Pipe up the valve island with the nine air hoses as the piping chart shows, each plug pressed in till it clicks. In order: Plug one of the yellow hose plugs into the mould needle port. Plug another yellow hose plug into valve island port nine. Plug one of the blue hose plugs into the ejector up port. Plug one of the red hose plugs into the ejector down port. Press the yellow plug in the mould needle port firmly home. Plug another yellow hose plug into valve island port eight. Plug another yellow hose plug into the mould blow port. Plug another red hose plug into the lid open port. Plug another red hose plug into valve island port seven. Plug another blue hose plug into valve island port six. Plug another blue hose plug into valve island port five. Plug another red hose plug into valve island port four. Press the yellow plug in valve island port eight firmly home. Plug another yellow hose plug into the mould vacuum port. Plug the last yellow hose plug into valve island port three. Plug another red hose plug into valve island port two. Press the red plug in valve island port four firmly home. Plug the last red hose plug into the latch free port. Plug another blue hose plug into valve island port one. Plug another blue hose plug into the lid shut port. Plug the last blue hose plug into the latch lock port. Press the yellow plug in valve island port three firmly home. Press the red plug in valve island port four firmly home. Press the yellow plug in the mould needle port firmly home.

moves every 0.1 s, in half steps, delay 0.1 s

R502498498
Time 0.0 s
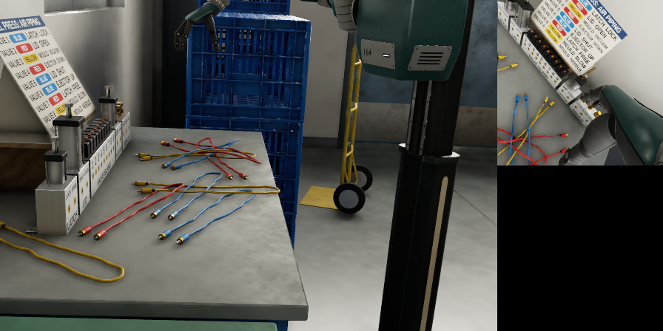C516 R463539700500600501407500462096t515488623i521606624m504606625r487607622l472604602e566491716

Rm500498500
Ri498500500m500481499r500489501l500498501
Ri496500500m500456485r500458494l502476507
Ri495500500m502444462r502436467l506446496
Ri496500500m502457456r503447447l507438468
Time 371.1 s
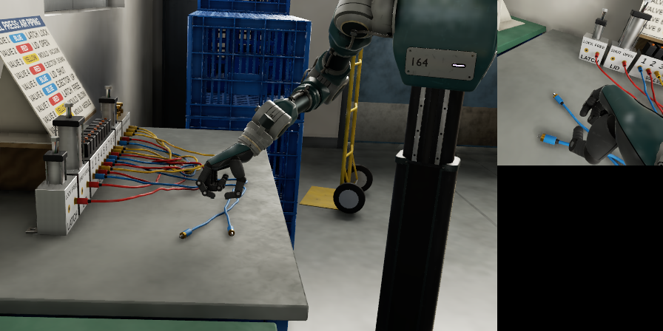C516 R491609549501591458400498493009t517530606i518564608m507544574r490540566l479539559e555552642

R518526491500488496500
hold
hold
hold
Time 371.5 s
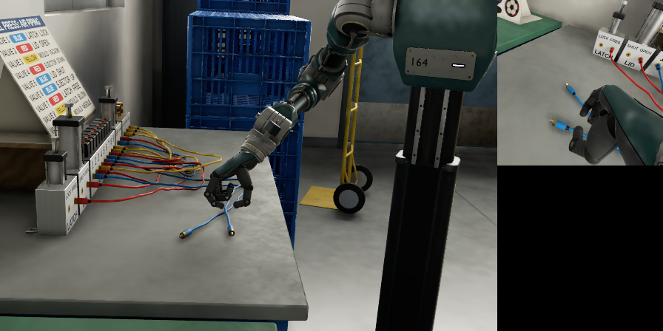C516 R495613547506591458401500485009t517530606i518564608m507544574r490540566l479539559e552549643

R505514484t500498500i500502500
R507530470
R510542462
R508544466
R505540478
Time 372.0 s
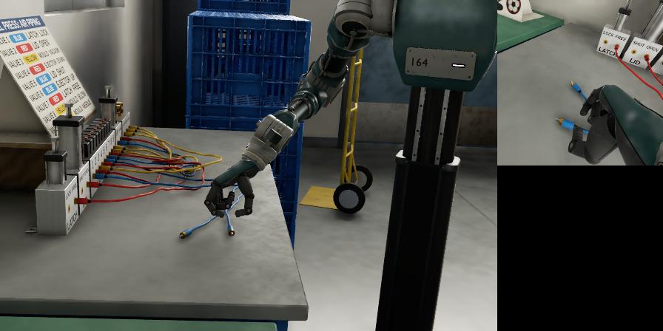C516 R496618543506591458401500485012t517528606i518566608m507544574r490540566l479539559e553555639

R505534488
R502520496
hold
hold
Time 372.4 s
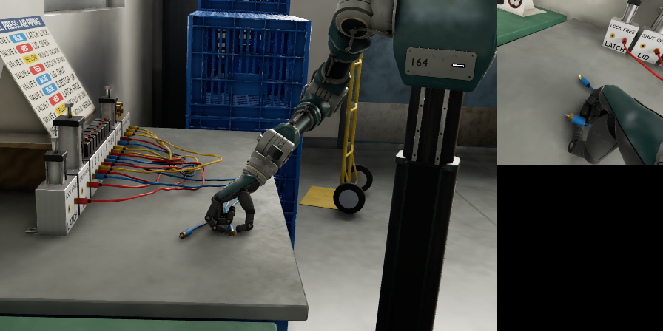C516 R496624540506591458401500485012t517528606i518566608m507544574r490540566l479539559e555560635

Rt500502500i500498500
R502504500t500505500i500495500
hold
Ri500496501
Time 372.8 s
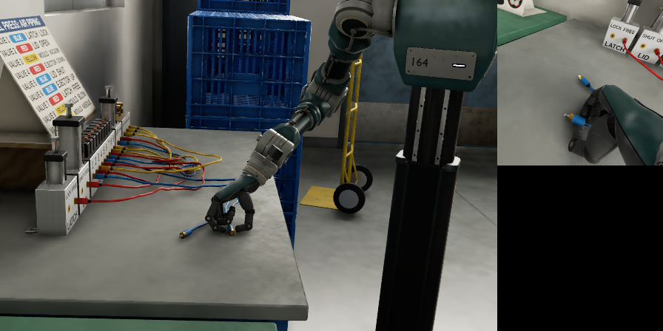C516 R496624540506591458401500485008t518530606i518563607m507544574r490540566l479539559e555560635

Ri500496501
Rt499501501i500496501
Rt500502500i501495500
Rt500500499i500498499
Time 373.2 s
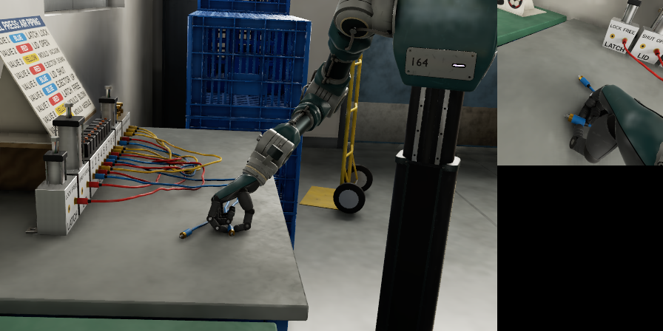C516 R496624540506591458401500485004t518533606i518559608m507544574r490540566l479539559e555560635

Rt500504498i501495497m500500498r500500498l500501498
Rt501508496i502492495m500500497r500500497l501500497
R502502500t501510496i502491495m500500497l501501497
R502494502m500500497r500500497l501501498
